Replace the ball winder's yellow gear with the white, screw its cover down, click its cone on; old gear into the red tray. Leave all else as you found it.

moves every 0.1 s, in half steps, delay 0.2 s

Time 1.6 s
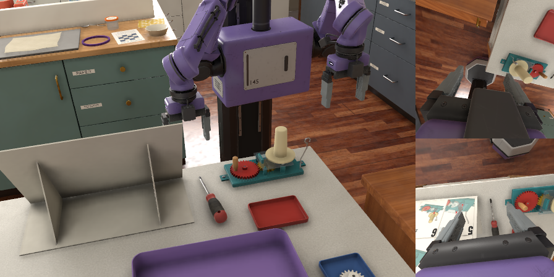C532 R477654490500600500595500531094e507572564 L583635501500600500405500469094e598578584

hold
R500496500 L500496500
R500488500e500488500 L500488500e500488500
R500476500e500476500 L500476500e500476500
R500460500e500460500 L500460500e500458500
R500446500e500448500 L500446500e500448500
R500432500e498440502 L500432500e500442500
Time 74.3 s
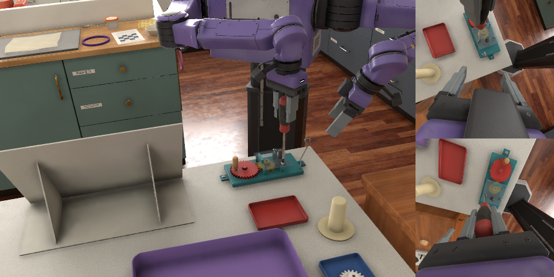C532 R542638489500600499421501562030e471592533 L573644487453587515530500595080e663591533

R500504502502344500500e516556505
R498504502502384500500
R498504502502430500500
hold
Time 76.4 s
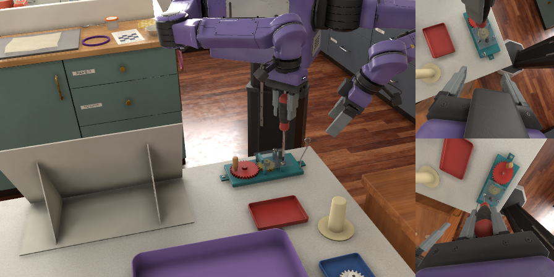C532 R542637489501600500440500580030e471585533 L572644487453587515530500595080e663592533

R500500500500662500500
R500498502500662500500e512444507
R500498500500662500500
R500498500500662500500e517442511
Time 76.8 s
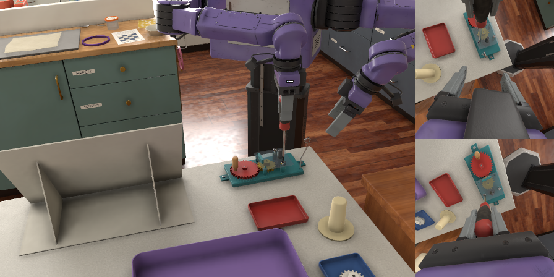C532 R542637489500600500521500598030e471576534 L572644487453587515530500595080e663591533

R502498500500664500500
R500498500500664500500e523444514
R500498500500664500500
R500498500498662500500e527446518
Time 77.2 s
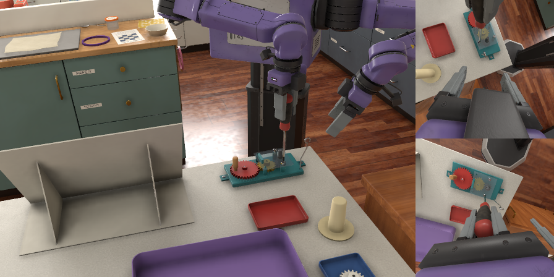C532 R542637489500600500588500548030e475567536 L573644487453587515530500595080e663591533

R500498498498662500500
R500498498498662500500e535450520
R498500498500662500500
R498498498500654500500e531462518
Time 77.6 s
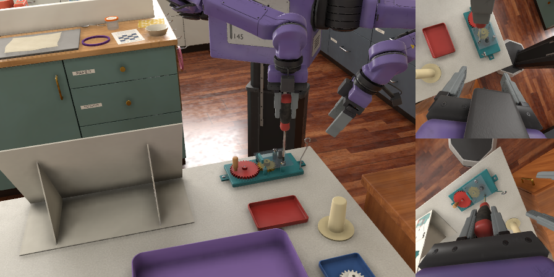C532 R543637489499600500594501465030e479559539 L572644487453587515530500595080e663591533

R498500500500614500500e517478511
R500500500500568500500
R500510502e498508496
R500516500
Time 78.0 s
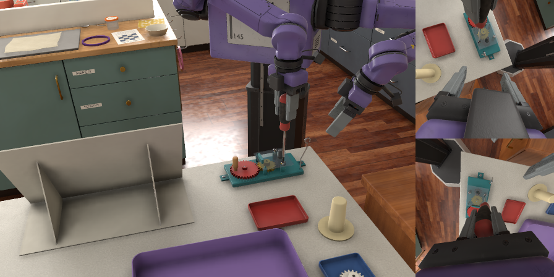C532 R542637489500600501545501410030e483554541 L573644487453587515530500595080e663591533

hold
R500510500
hold
R500506502500500500500
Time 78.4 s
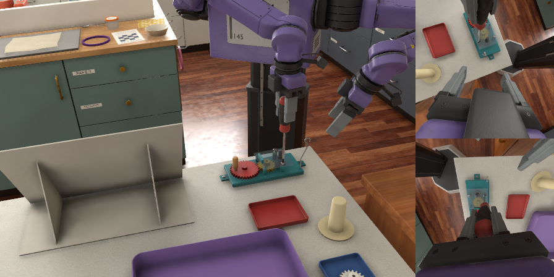C532 R543638489500600501538501407030e483555541 L573644487453587515530500595080e663591533

hold
hold
R500506500500452500500
R500506500500404500500e475534484
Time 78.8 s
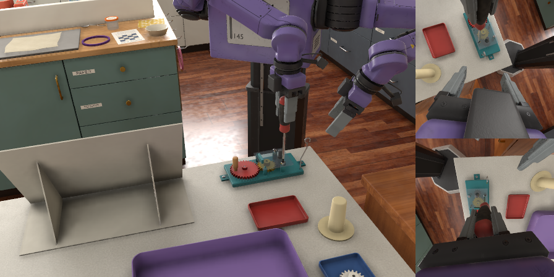C532 R543638489500600500537500407030e483555541 L573644487453587515530500595080e663591533

R500506500500362500500
R498506500502344498500e459556477
R498506500502338498500e461560477
R498506500502336498500
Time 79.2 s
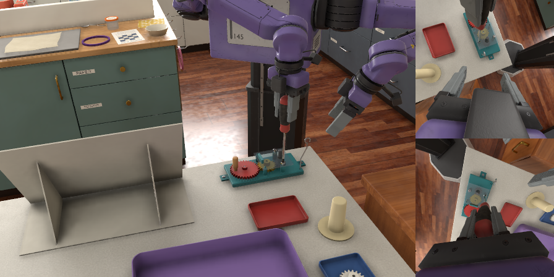C532 R543638489499600500581501441030e479560538 L573644487453587515530500595080e663591533

R500506500502336498500e467564482
R500506500502336498500
R500506500502334498500e473568484
R500506502502334498500
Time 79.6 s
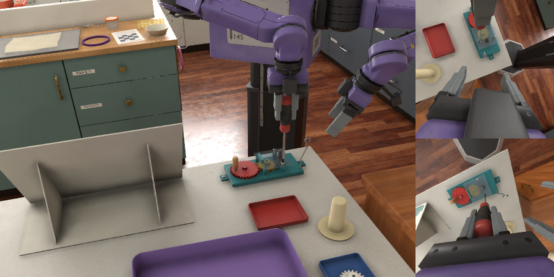C532 R542638489499600499598501522030e475568536 L572644487453587515530500595080e663591533

R500506502502334498500e479570489
R500506502502336498500
R500506502504336498500e486570493
R500506502504336498500
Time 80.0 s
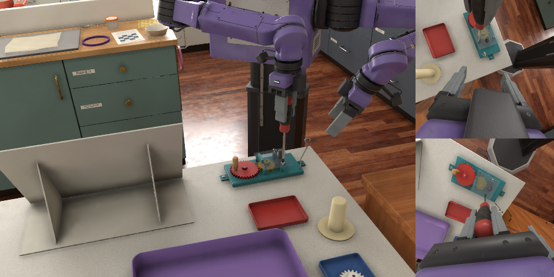C532 R542638489499600499547502588030e472577534 L572644487453587515530500595080e663591533

R500506502504334498500e494568496
R498506502504334498500
R500506502504334500500e502568500
R500506502504336500500
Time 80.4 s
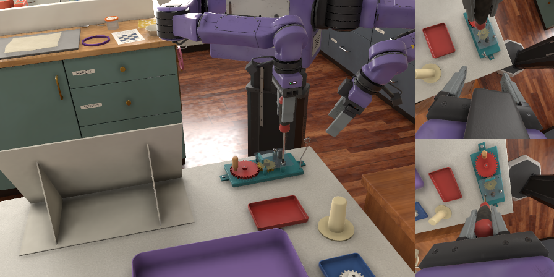C532 R542638489500600499464501593030e471586533 L573644487453587515530500595080e663591533

R500506502504336500500e512562501
R500506502504336500500e514560503
R498506502504334500500
R498506502504342500500e516560507
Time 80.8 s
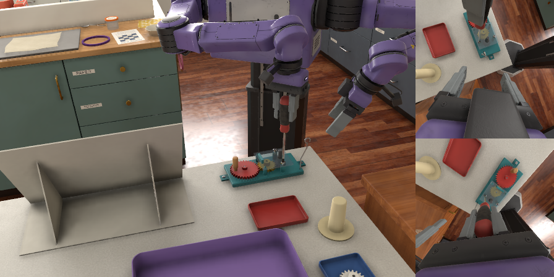C532 R542638489500600499406500534030e472595533 L573644487453587515530500595080e663591533

R498506502502382500500
R498506502502430500500
hold
hold
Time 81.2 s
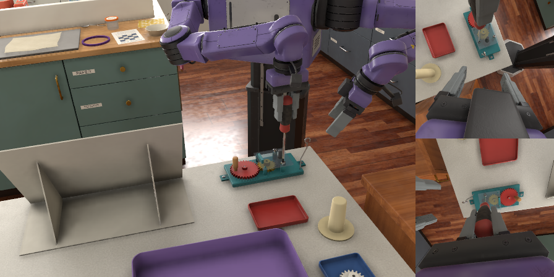C532 R542638489500600499406500467030e474602534 L573644487453587515530500595080e663591533

hold
hold
R498498500
R498490500
R498488502
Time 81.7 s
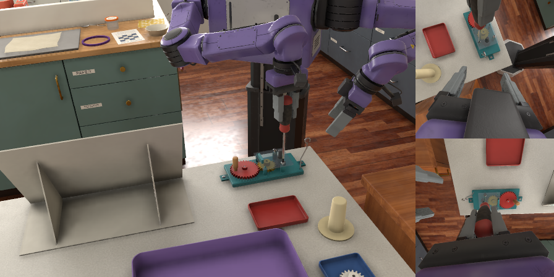C532 R542638489501600499407500463030e474602534 L573644487453587515530500595080e663591533

R498488502502506500500
R500494502500546500500
R500498502500594500500e488466497
R500498500500634500500
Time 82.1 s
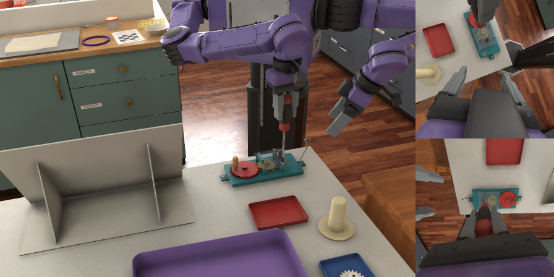C532 R542636489500600500407501464030e474600534 L572644487453587515530500595080e663591533

R498500500500652500500e486452497
R498498500500658500500
R498498502500662500500e492450499
R500498502500662500500
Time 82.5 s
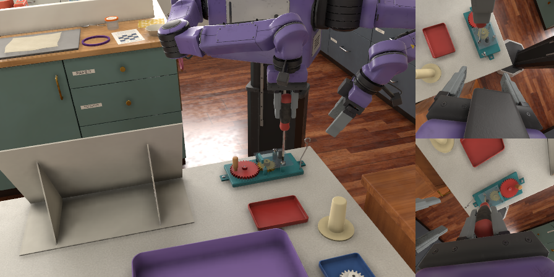C532 R542636489500600500404500528030e471593533 L573644487453587515530500595080e663591533

R500498502500662500500e494444504
R500500502500662500500
R500498500500662500500e504442504
R500498500500664500500
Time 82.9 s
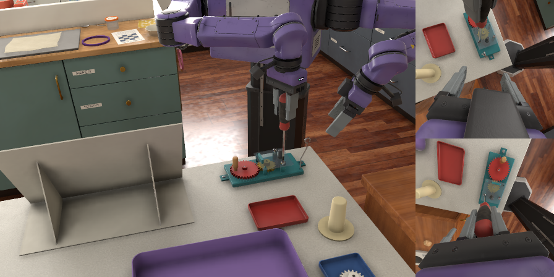C532 R542636489500600500458500591030e471584533 L572644487453587515530500595080e663592533

R500498500500664500500e510444507
R500500500500664500500
R500500500500662500500e515446509
R500498500500662500500
